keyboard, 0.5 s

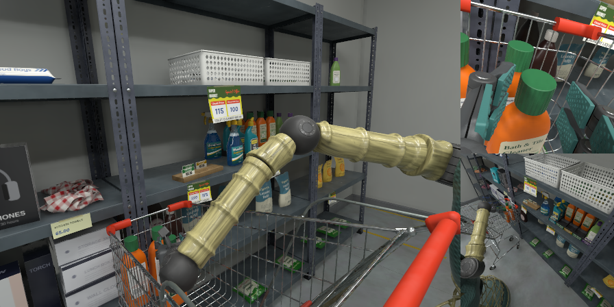R -200 432 730, -30 24 92, 95 0 31, 55. Base. Camera 709, -1 21 98, 100 4 0

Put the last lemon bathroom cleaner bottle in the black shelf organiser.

> a16 f8 w42 i9 j3
